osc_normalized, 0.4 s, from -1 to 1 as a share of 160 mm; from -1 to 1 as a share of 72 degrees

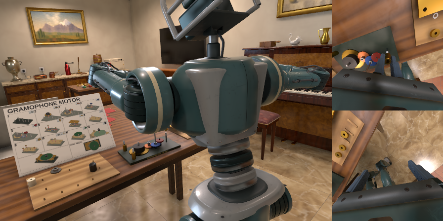R 268 -370 975, -1 0 -100, -50 -86 0, 110. L 414 -13 903, 0 0 -100, -42 -91 0, 16. Base. Camera -481 416 1272, 86 -42 -28, -46 -89 -6

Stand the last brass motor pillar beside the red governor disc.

[0.000, 0.000, 0.000, 0.000, 0.000, 0.000, -1.00, -0.003, 0.005, -0.055, 0.000, 0.000, 0.000, 0.78, 0.000, 0.000, 0.000]
